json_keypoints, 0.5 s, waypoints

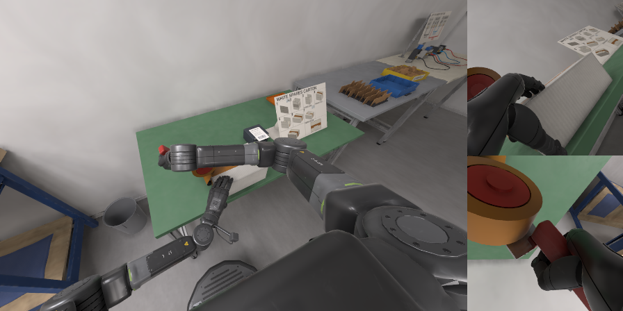R 551 3 257, 99 -5 -13, -9 49 -87, 0, tips 35 60 91, 19 32 78, 7 31 76, -8 27 73, -19 29 70. L 393 -151 70, 56 -49 -67, -51 44 -74, 96, tips 15 13 123, 21 -105 124, 4 -106 125, -12 -107 122, -28 -104 102. Base. Head -24 47. Camera 64 -33 689, 62 -27 -74, -41 -91 0
{"right": {"points": [432.3, 9.3, 272.0, 552.0, -1.6, 265.2, 550.3, 8.3, 247.9], "thumb": [35.2, 59.6, 91.4], "index": [18.7, 32.0, 78.2], "middle": [6.9, 31.0, 76.1], "ring": [-7.8, 26.8, 73.5], "little": [-19.0, 28.9, 70.3]}, "left": {"points": [326.1, -92.4, 151.1, 363.4, -125.2, 27.4, 422.1, -176.8, 113.2], "thumb": [15.0, 12.7, 122.9], "index": [20.9, -104.7, 124.1], "middle": [4.0, -106.3, 125.2], "ring": [-12.4, -106.7, 121.6], "little": [-28.0, -104.3, 102.2]}, "base": [0.0, 0.0, 0.000], "head": [-0.418, 0.827]}

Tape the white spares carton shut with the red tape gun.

{"right": {"points": [434.1, 5.1, 276.9, 553.8, -5.8, 269.3, 552.0, 4.3, 252.1], "thumb": [33.8, 61.0, 90.0], "index": [18.4, 31.4, 74.5], "middle": [6.9, 30.8, 71.5], "ring": [-8.3, 26.3, 70.8], "little": [-18.1, 28.8, 64.5]}, "left": {"points": [327.1, -91.5, 145.9, 363.9, -123.6, 23.6, 420.5, -173.1, 101.9], "thumb": [15.5, 13.3, 123.3], "index": [20.2, -91.3, 127.0], "middle": [4.0, -100.2, 127.2], "ring": [-12.4, -106.8, 121.6], "little": [-27.9, -104.5, 102.3]}, "base": [0.3, -0.2, 0.000]}
